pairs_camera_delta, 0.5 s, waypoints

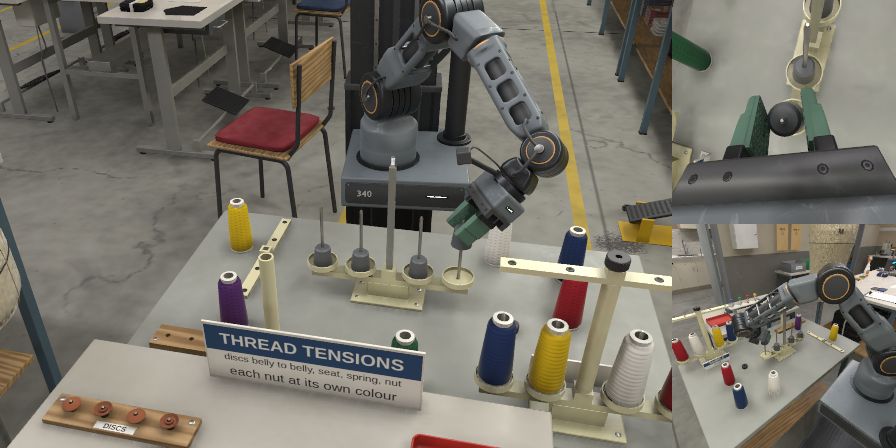R 223 9 1127, -68 67 29, -16 -53 84, 34. Camera 1566, -2 -85 -53

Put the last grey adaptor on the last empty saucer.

position x=+2 y=+62 z=+39 rotation rx=-0.4 ry=+0.4 rz=-0.1 grip=-3
